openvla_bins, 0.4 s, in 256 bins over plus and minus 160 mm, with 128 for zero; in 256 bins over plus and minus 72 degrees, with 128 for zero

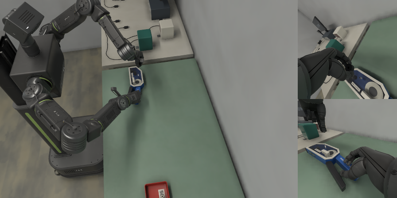R -87 -24 1318, -14 -2 99, 93 -34 12, 22, tips 13 22 105, 20 57 105, 6 57 104, -8 33 56, -18 33 50. L -54 -199 1350, 6 59 80, -34 77 -54, 17, tips 13 -24 104, 20 -54 105, 5 -53 105, -9 -36 47, -18 -35 43. Base. Camera 1080, -6 -60 -80

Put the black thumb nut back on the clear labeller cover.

128 128 128 128 128 128 71 128 128 128 128 128 128 128 128 128 128 128 128 128 128 128 123 145 146 127 119 116 7 128 128 128 128 128 128 128 128 128 128 128 128 128 128 128 128 128 128
